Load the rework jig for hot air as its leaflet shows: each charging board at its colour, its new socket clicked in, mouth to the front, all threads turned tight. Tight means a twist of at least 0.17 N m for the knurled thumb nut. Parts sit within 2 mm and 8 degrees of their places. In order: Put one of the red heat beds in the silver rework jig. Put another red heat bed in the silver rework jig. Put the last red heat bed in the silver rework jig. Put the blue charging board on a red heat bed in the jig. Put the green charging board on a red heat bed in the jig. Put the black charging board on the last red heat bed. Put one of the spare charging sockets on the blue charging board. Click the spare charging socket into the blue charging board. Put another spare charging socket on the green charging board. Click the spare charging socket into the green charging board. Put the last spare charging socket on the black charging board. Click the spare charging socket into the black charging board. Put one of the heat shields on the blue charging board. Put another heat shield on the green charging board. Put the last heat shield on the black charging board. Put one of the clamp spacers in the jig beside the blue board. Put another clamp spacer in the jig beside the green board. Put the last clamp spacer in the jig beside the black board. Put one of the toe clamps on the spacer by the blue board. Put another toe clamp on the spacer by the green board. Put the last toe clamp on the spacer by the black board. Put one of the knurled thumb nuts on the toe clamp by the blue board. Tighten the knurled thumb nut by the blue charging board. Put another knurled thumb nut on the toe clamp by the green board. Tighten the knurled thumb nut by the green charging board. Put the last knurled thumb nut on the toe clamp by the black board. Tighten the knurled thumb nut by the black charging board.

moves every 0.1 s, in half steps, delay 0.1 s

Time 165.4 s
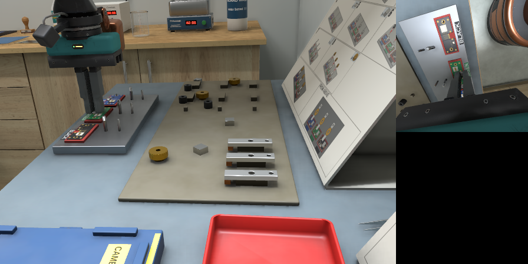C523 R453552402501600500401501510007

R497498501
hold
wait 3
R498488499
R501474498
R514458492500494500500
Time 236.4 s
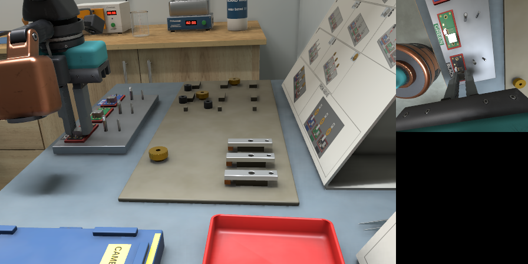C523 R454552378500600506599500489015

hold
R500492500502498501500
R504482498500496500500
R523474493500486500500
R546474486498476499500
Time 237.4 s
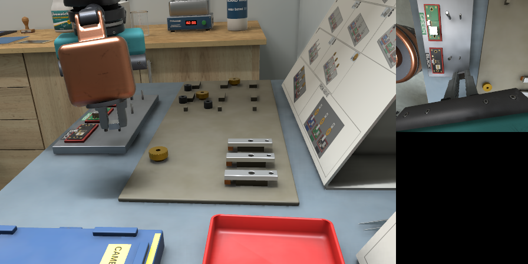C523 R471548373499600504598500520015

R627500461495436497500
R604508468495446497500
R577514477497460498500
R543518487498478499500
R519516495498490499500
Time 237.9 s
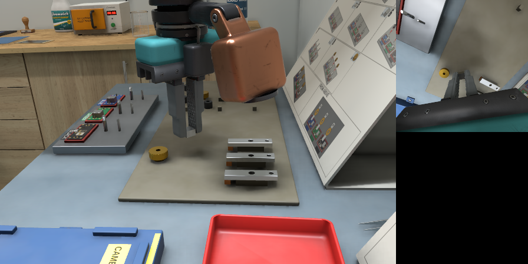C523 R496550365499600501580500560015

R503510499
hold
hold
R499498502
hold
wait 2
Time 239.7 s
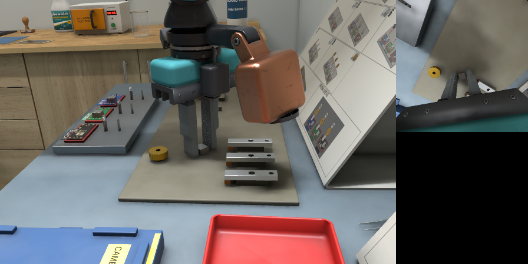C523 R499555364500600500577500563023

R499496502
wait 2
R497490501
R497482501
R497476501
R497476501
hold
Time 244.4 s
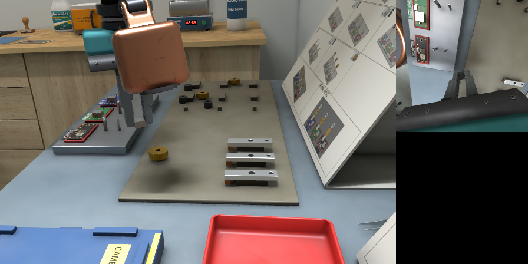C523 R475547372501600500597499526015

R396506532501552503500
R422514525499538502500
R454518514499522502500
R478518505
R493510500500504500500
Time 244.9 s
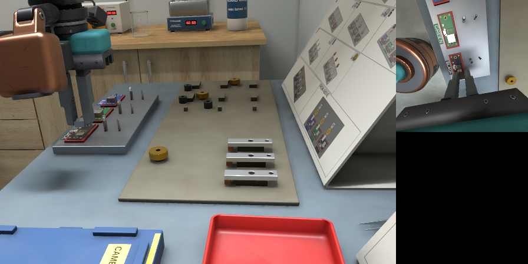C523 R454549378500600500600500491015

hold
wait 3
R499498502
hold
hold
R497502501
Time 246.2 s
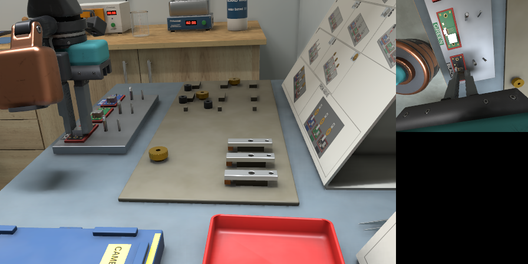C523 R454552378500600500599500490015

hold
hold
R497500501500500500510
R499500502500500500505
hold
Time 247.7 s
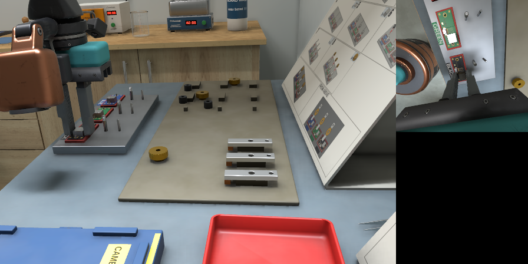C523 R454552378500600500599500490020

R506460513500486500500
R516454531500470500500
R538464561500440500500
R555478590500414500503
R571492614501392498500
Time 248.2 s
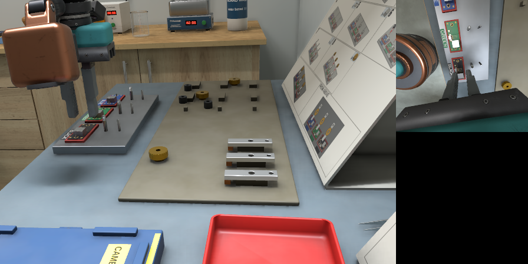C523 R456546382499600500600501505020

R579496628503384499500
R582498635503380499500
R582498637503380499500
R582498637501378498500
R583498636501378498500
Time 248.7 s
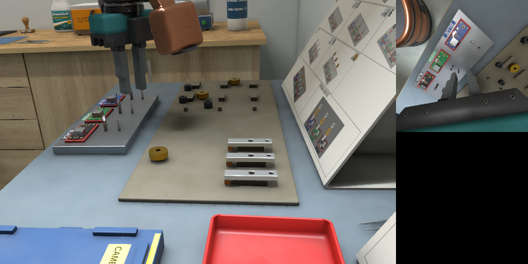C523 R473545408499600500564501577023

R583500633501380498500
R580506626503384499500
R566518606503400499500
R550528580503420499500
R527530547503450499500
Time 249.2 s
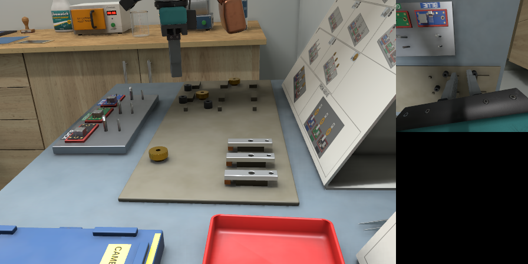C523 R490546435500600499482501598023

R512524522
R503514507
hold
hold
R499498497500500500500
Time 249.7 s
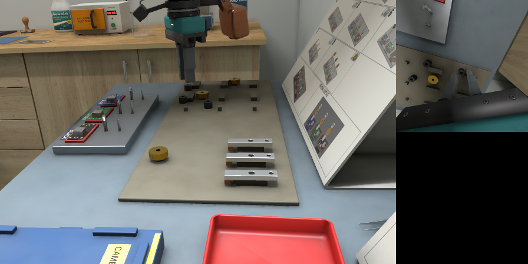C523 R493551442500600500461500592023

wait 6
R498496496
hold
hold
R498496499
hold
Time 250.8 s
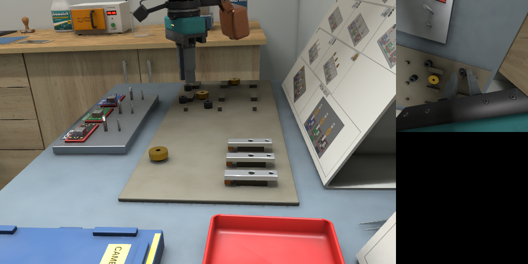C523 R493551441500600500461500592023

hold
R498502499
R498508499
R498516499
R498520499
R498520499
R498516499
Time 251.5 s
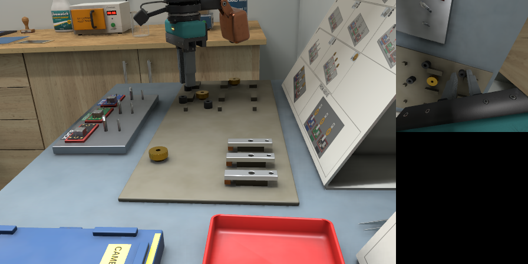C523 R493553441500600500461500592023

hold
hold
hold
R498498499500500500497
hold
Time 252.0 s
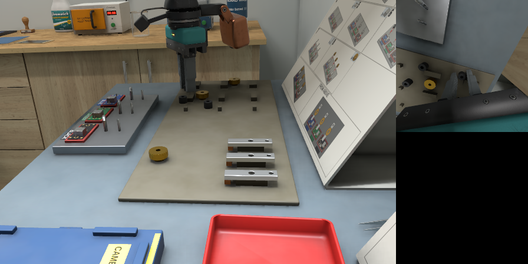C523 R493556442500600500461500592023

R498498499500500500497
hold
R498496499500500500497
hold
R499496497500500500497
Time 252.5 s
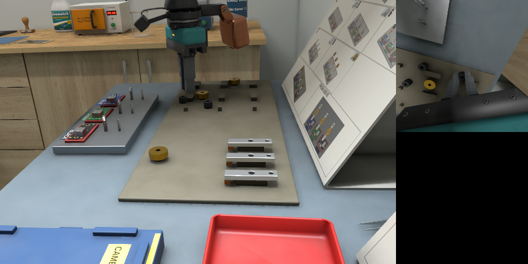C523 R493556442500600500461500592015

hold
hold
R498498499
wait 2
R498486499501500498496
R495472497500502500500
R483448490500512500500
R467434477500526500500
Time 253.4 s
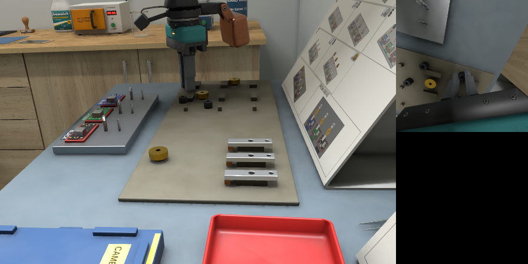C523 R493554441500600500461500592015

R439434458500548500500
R412446441500568500500
R392468427500582500500
R389484425500584500500
R404500434499574502500
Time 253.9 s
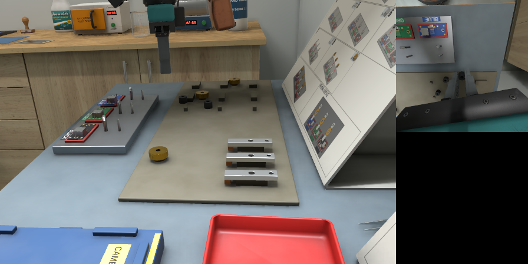C523 R480543433500600500497500600015

R426510452499556502500
R457518471499534502500
R479518485
hold
R498504499
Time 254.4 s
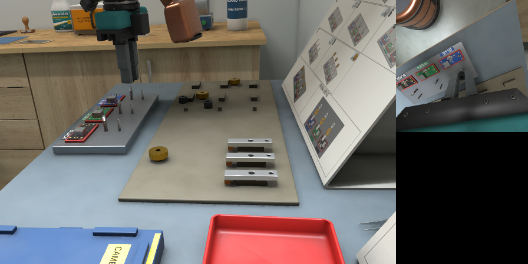C523 R466545423500600500535500594015

hold
hold
R498498499500502500500
hold
hold
hold
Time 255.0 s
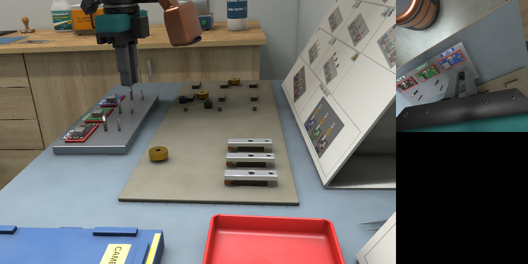C523 R466546423499600500536500593015

R497502501
R497506501
R497516501
R498524499
R498530499
R498530499
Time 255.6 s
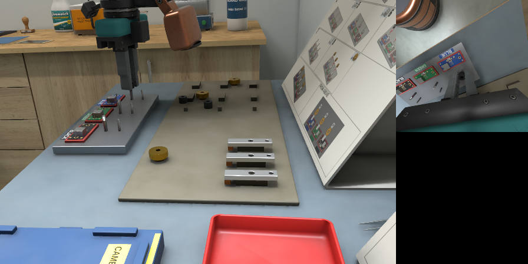C523 R466549423499600500536500593015

R498524499
R498516499
R498508499
hold
hold
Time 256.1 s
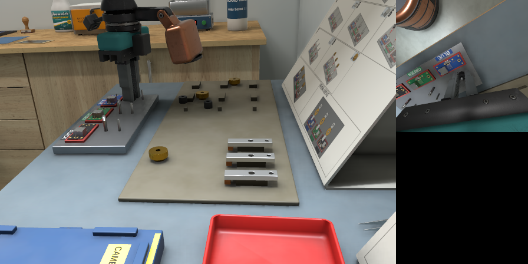C523 R466554423499600500536500593015

hold
hold
hold
R498500499
hold
hold
R498500499500498500510
R498500499500498500505
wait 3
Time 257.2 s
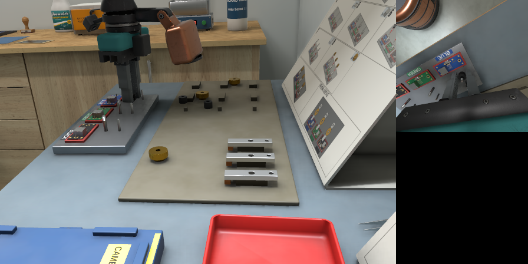C523 R466554423499600500535500594020

hold
R497488501
R498474499
R500454500
R506444499500494500500
R528452496500474500500
R555470494500450500503
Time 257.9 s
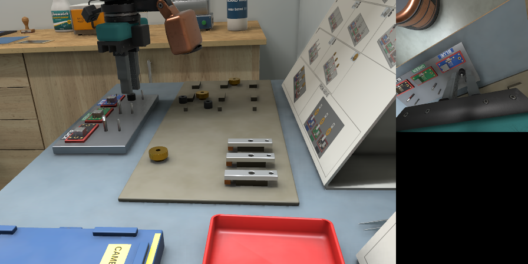C523 R466548423499600500534500594020

R592488491501422498500
R615502489501404498500
R611518488501406498500
R587530488500422500500
R551530494500452500500
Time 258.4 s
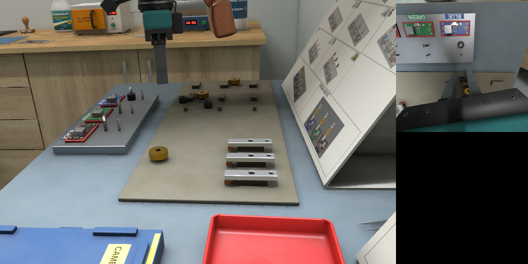C523 R484546422500600500482500598023

R523522498501476498500
R506512499
hold
hold
hold
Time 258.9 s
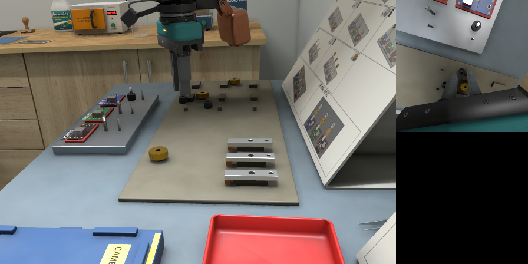C523 R491551421500600500461500592023

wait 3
R498502499
R498506499
R498516499
R498522499
R498522499
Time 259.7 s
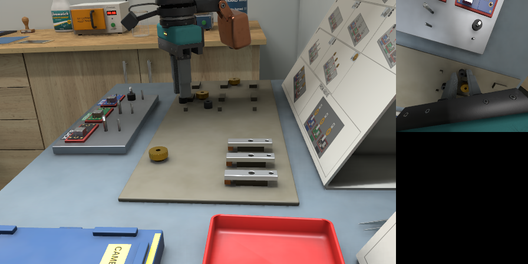C523 R491553421500600501461500592023

R500516500
hold
hold
hold
R498496499500500500497
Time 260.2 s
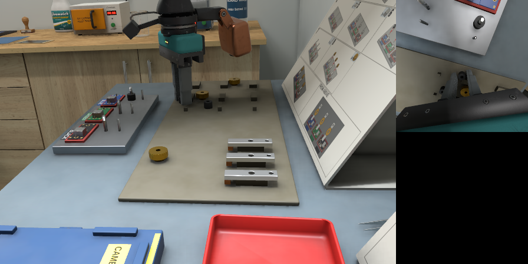C523 R491556421500600501461500592023

hold
R498498499500500500497
hold
R498498499500500500497
hold
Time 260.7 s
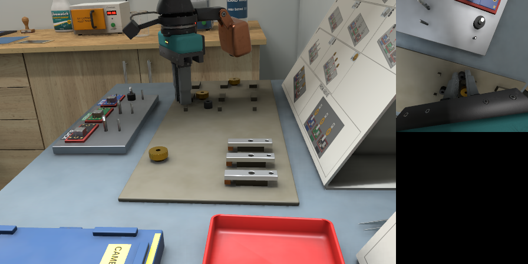C523 R491556421500600500461500592015

R498496499500500500497
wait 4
R497486501500500500506
R496474500500502500500
R486450492500510500500
R471434482500522500500
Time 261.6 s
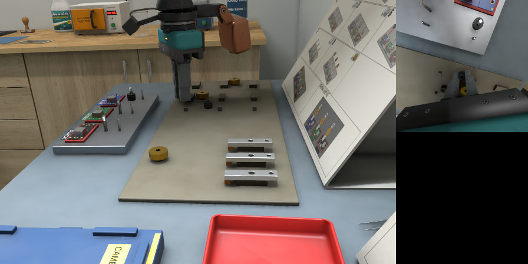C523 R491553421500600500462500592015

R441436462500546500500
R414450445500566500500
R392470431500582500500
R387486428500586500500
R401500436499576502500
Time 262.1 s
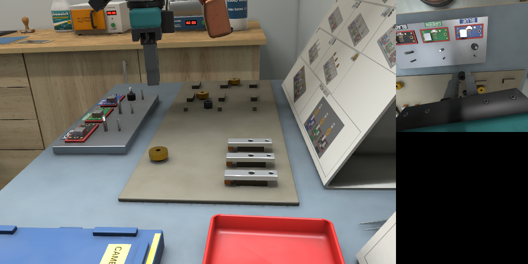C523 R476543411500600501502499600015

R424510451499560502500
R454516472499536502500
R478518486
hold
hold
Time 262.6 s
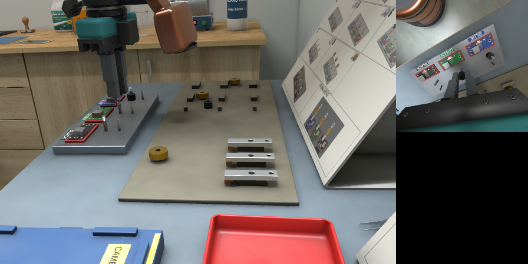C523 R464546403500600501535499594015

hold
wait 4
R498502499
R498508499500502500500
R497518501
R497524501
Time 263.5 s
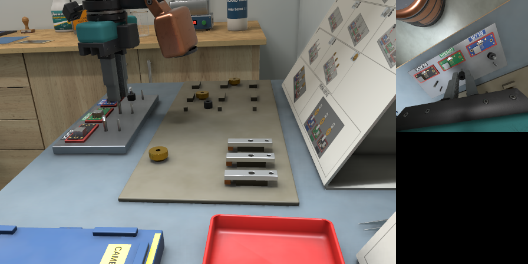C523 R464547403500600501536499593015

R497528501
R498528499
R498524499
R498518499
hold
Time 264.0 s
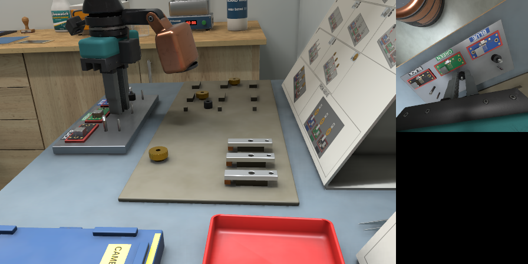C523 R464553403500600501536500593015

hold
hold
R500500500500500500510
R500500500500500500505
hold
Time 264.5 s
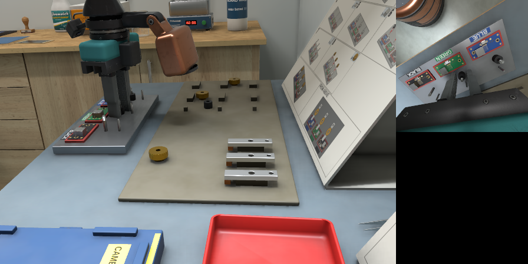C523 R464554403500600501536500593025

hold
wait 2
R497488501
R497474501
R500454500501502498500
R506442501501508498500
